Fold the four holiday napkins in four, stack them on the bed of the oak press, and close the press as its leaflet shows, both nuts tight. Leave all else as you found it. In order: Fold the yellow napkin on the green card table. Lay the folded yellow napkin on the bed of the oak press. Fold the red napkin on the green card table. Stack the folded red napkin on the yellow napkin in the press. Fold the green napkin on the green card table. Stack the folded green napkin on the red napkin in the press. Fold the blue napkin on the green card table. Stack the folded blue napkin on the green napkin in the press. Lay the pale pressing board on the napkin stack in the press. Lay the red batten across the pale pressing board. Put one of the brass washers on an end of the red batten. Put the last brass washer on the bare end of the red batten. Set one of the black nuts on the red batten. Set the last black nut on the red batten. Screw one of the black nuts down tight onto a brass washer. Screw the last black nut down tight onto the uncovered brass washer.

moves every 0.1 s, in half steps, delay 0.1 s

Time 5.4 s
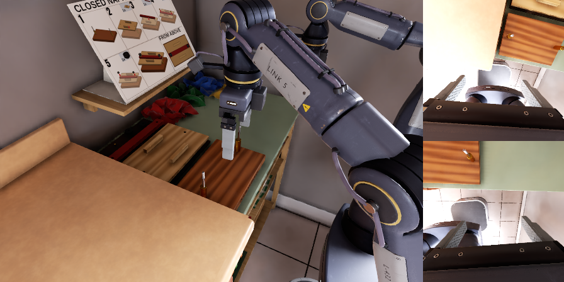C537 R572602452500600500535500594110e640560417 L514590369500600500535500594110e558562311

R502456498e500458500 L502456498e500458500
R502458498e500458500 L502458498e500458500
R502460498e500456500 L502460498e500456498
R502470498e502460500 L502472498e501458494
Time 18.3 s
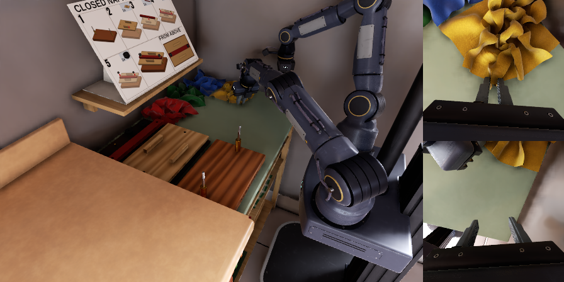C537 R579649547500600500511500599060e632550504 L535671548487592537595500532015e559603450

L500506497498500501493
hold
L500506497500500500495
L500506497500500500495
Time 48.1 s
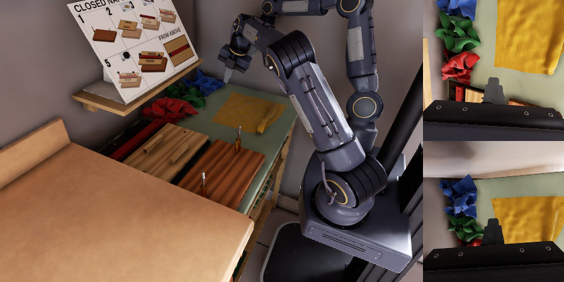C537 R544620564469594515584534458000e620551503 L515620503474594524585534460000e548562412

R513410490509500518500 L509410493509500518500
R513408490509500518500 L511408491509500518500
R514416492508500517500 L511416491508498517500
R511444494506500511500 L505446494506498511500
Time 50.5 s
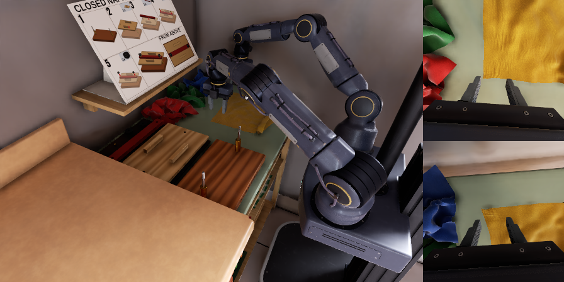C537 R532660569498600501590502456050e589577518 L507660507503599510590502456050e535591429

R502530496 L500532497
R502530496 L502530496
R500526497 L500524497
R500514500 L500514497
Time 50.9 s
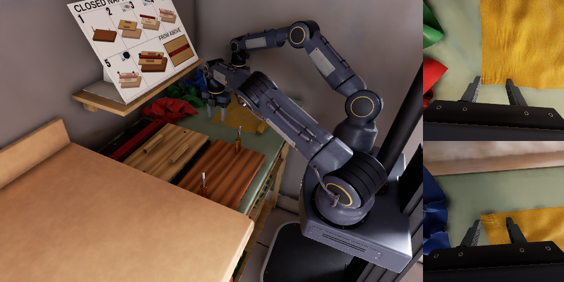C537 R532669569501600500590500456050e586582519 L507669507505600508589500455050e534596431

R502508499 L500508497
R500508497 L500508497
R500506497 L500506497
R500502497
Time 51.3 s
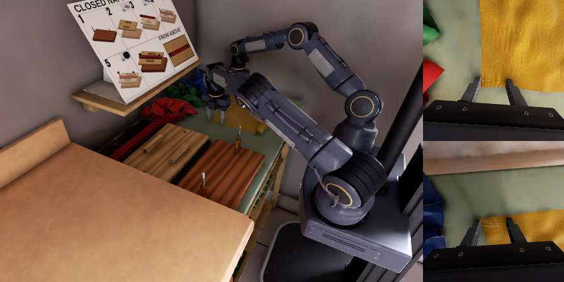C537 R532672569500600500590500456050e585583520 L507671507504600509590500455050e533597431

hold
hold
R500502497500500500493 L503504498500500500493
hold
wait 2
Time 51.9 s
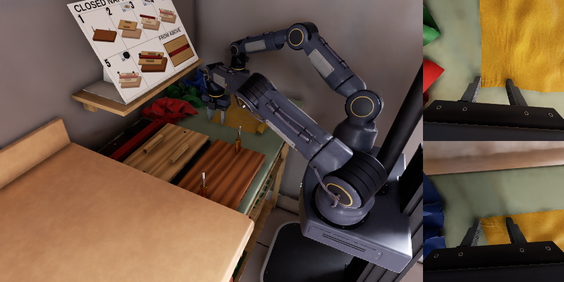C537 R532672569500600500590500456043e585583520 L507671507504600509590500455046e533597431

L500504497
hold
R502502496500500500494 L500504497500500500494
hold
hold
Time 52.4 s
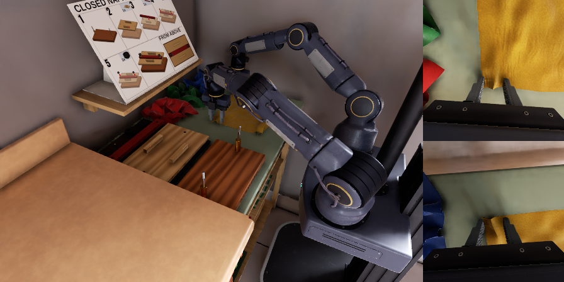C537 R532672569500600500590500456037e585583520 L507671507504600509590500455037e533597431

hold
R500502497500500500493 L503504498500500500493
hold
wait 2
R502502499500500500494 L500504497502500499494
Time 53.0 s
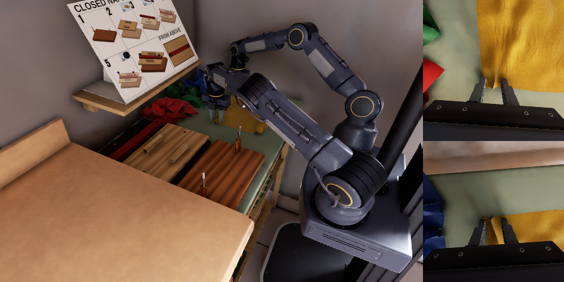C537 R531672569500600500590500456030e585583520 L507672507504600508590500456030e533597431

hold
L500504497500500500500
hold
R502502496500500500493 L502504496500500500494
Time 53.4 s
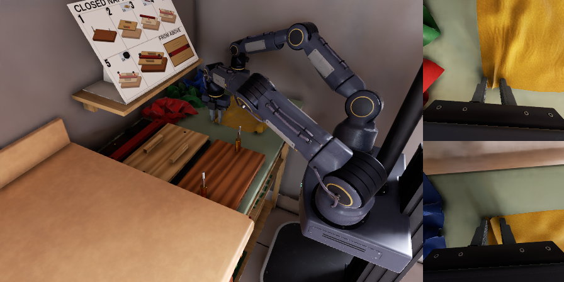C537 R531672569500600500590500456024e585583520 L507671507505599509590500456024e533597431

hold
hold
hold
R502502499500500500494 L500504497500500500493
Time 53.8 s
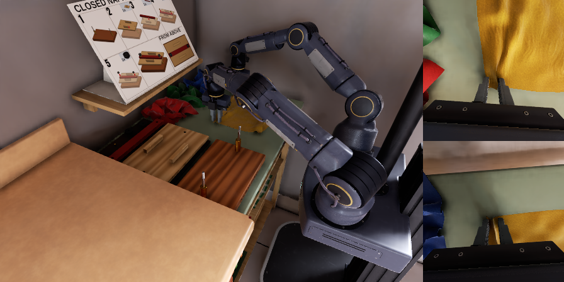C537 R532672569500600500590500456017e585583520 L507671507505599509590500456018e533597431

hold
hold
hold
R500502497500500500496 L503504498500500500496
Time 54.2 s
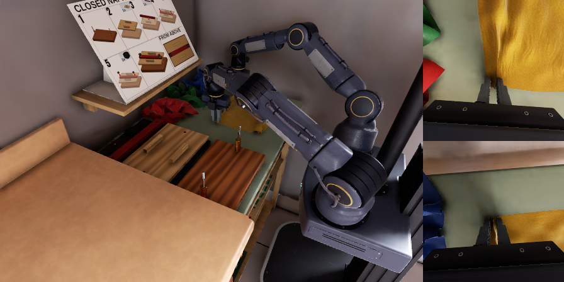C537 R532672569500600500590500456012e585583520 L507671507504599509590500456012e533597431

hold
hold
hold
R502502496500500500495 L500504497500500500495
hold
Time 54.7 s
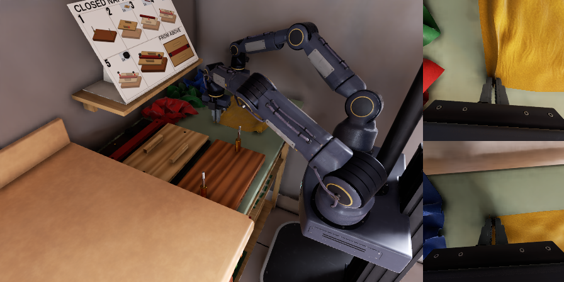C537 R531672569500600500590500456006e585583520 L507671507504600509590500456006e533597431

hold
hold
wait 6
R503486498 L502490496
R505472496 L502474496
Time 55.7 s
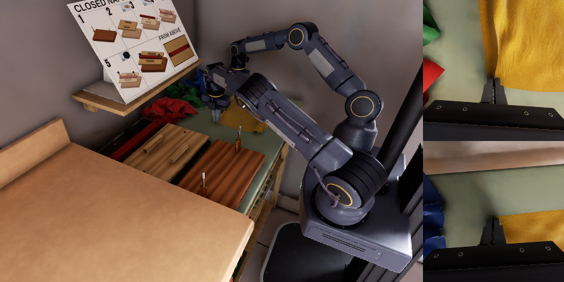C537 R531672569500600500590500456002e585583520 L507671507504600509590500456002e533597431

R505462496 L503464498
R506458495501500502500 L505460496
R514444492505500506500 L511446494502500506500
R525430486506500511500 L517430489507500512500
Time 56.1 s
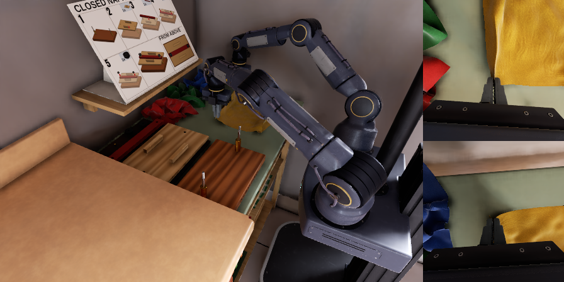C537 R532664569499600500590501456002e587579519 L507664507504600509590500456002e534594430

R529420482507500515500 L522420486508500517500
R529422482507500515500 L522422486507500515500
R528424484507500515500 L523424487508498514500
R529422485507500515500 L522422486508498514500
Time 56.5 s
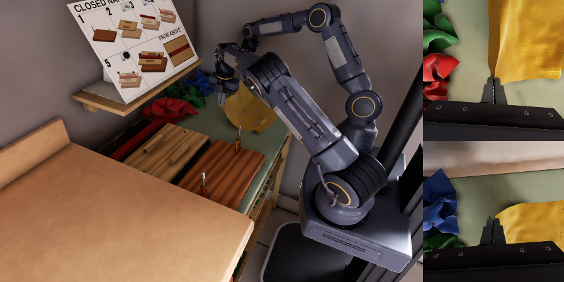C537 R538648566489599505589513456002e598565513 L512648505493599514589513456002e538579423

R528420484509500515500 L522420486507500515500
R526420485508500514500 L520422487507500515500e524456469
R523418487507500515500 L517418489507500515500
R517412489507500515500 L513414490508498514500
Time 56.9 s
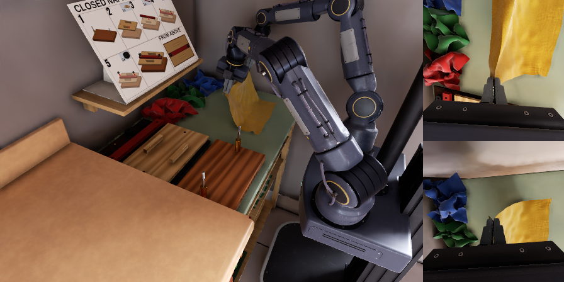C537 R544632563478597511587525457002e612555507 L516632503482596520587525458002e544567416

R514412492507500515500 L511412491509498515500
R514412492508500514500 L511412491508500517500
R514410492509500515500 L512410493508500517500
R514410492508500517500 L512410493507498515500
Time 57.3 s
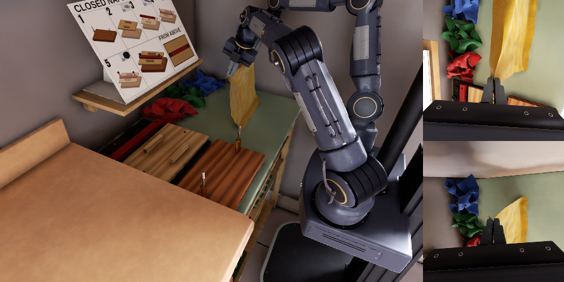C537 R547613562467593516583537459002e624549501 L518613501471592525584537460002e550559410

R513408490507500515500 L512410493507498515500
R513414490505500514500 L509416493507500515500
R509446493505500509500 L505446494
R504478495 L502478496502500503500
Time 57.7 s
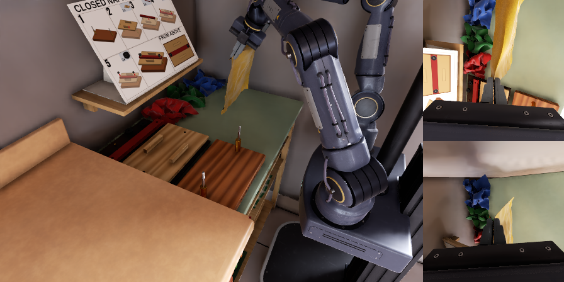C537 R550595560458588521579547461002e633547497 L520595501462588529580547463002e556554407

hold
hold
hold
hold
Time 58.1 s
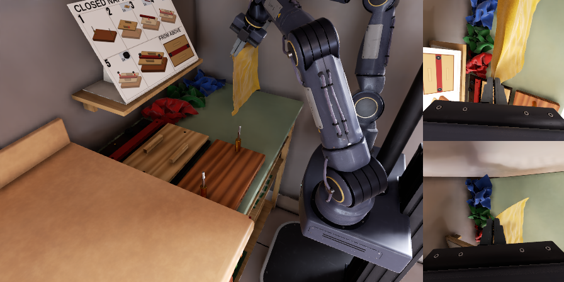C537 R550595560457588521579548461002e634546496 L520595501462587529580548463002e557554407

hold
hold
hold
hold
